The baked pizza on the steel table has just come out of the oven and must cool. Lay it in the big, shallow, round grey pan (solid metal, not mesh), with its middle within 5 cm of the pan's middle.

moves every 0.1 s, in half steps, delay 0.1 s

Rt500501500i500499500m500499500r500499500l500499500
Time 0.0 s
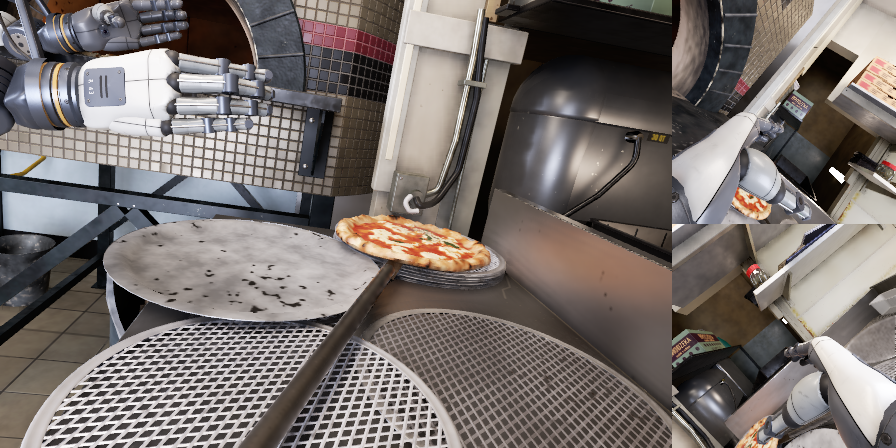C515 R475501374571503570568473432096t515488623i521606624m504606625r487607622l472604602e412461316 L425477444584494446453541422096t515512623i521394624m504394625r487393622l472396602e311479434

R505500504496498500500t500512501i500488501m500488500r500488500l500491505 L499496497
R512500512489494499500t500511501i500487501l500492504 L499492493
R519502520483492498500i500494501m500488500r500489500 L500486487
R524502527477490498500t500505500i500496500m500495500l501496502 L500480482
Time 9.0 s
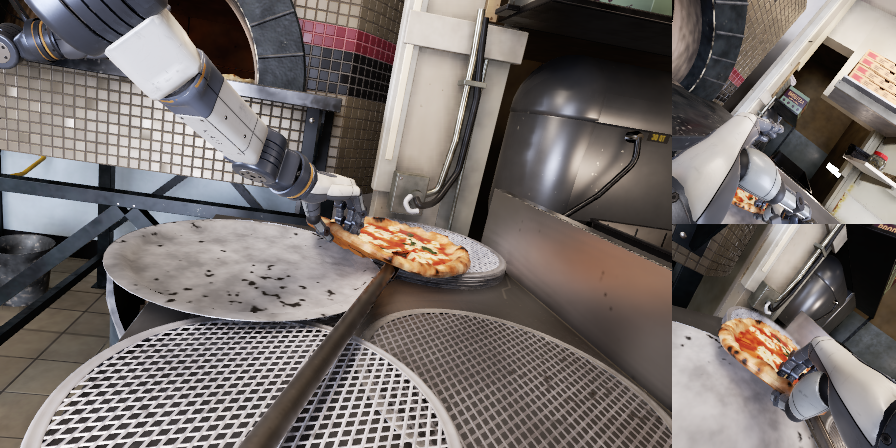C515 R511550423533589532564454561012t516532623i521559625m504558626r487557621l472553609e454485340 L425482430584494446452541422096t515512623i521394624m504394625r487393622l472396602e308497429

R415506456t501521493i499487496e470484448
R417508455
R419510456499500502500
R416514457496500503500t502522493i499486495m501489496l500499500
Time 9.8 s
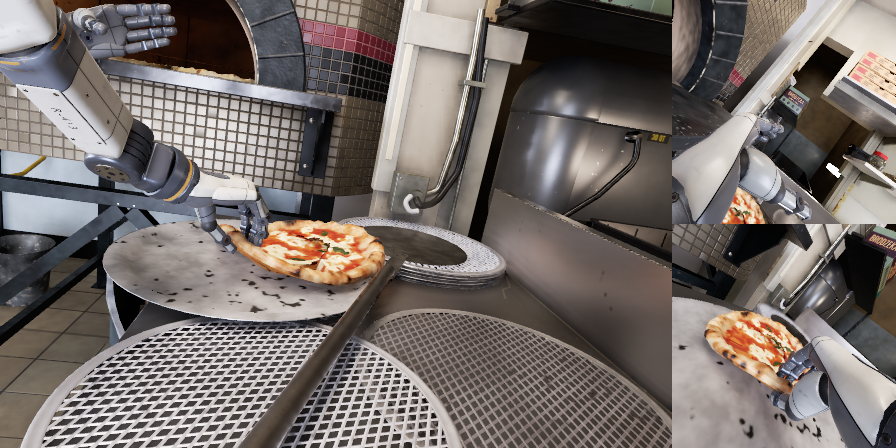C515 R475554404531590530565457563012t516532624i522559626m504558627r487557621l472552610e440479321 L425482430584494446452541422096t515512623i521394624m504394625r487393622l472396602e308497429

R443514470m500489495
R454514475
R463512480
R474510485
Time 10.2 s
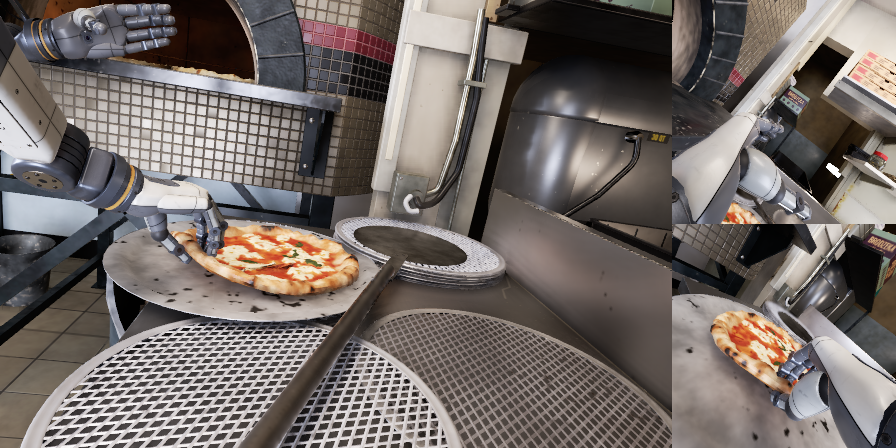C515 R462557397531590530565457563012t516531624i522558626m504558627r487557621l472552610e434479318 L425482430584494446452541422096t515512623i521394624m504394625r487393622l472396602e308497429

R478508490m501488495l500499500
R487504494
hold
Ri498486495
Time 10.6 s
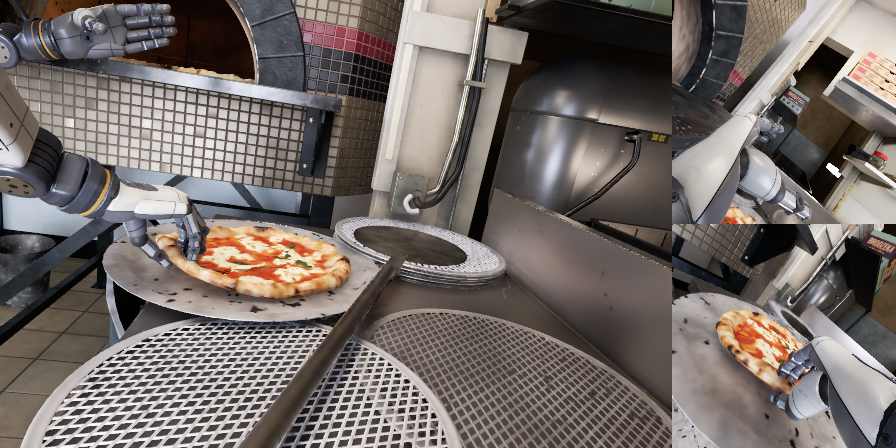C515 R458558395531590530565457563011t516531624i522558626m504557627r487557621l472551610e432479317 L425482430584494446452541422096t515512623i521394624m504394625r487393622l472396602e308497429

hold
Rm500489495l500501500
Rt500512496i500496498m499499498r500507501l497509502
R498498499t499490501i500516501m499518500r500522502l498524503
Rt499475501i500527500m500531499r500527501l499535500
R499498497t499471500i500526500m501528499l502529497
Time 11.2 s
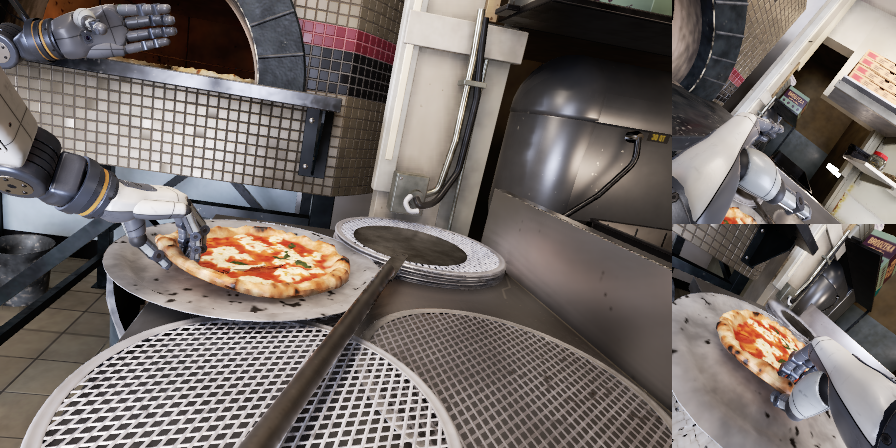C515 R457558395530590530565457563015t516531624i521561626m503561627r487565622l470561612e432479317 L425482430584494446452541422096t515512623i521394624m504394625r487393622l472396602e308497428

Rt500474498i500518498m501517498r500513499
R498498499t500490499i500508499r500508499l502507498
R498498499t500498500
R499496497t500502500
